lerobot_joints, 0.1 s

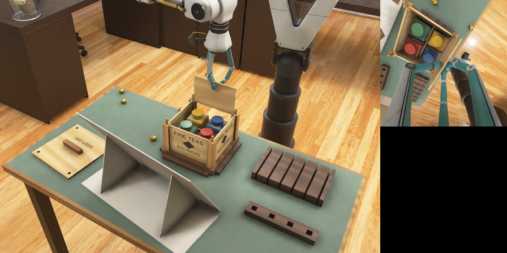R joints 85 67 -87 139 -93 91 79, 277 -202 1018, -2 -1 -100, -99 12 1, 0, tips 0 -10 198, 4 3 199, -4 3 198. Torso joints 437. Base. Camera 1285 149 1691, -71 -32 -62, -41 91 0
{"j1.pos": 85.1, "j2.pos": 66.8, "j3.pos": -87.4, "j4.pos": 139.0, "j5.pos": -92.6, "j6.pos": 91.1, "j7.pos": 78.9, "grip.pos": 0, "thumb_x.pos": 0.0, "thumb_y.pos": -9.8, "thumb_z.pos": 198.0, "index_x.pos": 3.7, "index_y.pos": 2.7, "index_z.pos": 198.7, "middle_x.pos": -4.0, "middle_y.pos": 2.7, "middle_z.pos": 198.4, "t1.pos": 436.6, "forward.pos": 0.0, "left.pos": 0.0, "turn_left.pos": 0.0}

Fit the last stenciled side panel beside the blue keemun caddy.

{"j1.pos": 83.3, "j2.pos": 66.7, "j3.pos": -89.2, "j4.pos": 138.8, "j5.pos": -95.7, "j6.pos": 89.3, "j7.pos": 78.9, "grip.pos": 11, "thumb_x.pos": 0.0, "thumb_y.pos": 7.1, "thumb_z.pos": 191.4, "index_x.pos": -18.2, "index_y.pos": -10.8, "index_z.pos": 187.4, "middle_x.pos": 17.4, "middle_y.pos": -10.6, "middle_z.pos": 187.1, "t1.pos": 437.1, "forward.pos": 0.0, "left.pos": -0.1, "turn_left.pos": 0.0}
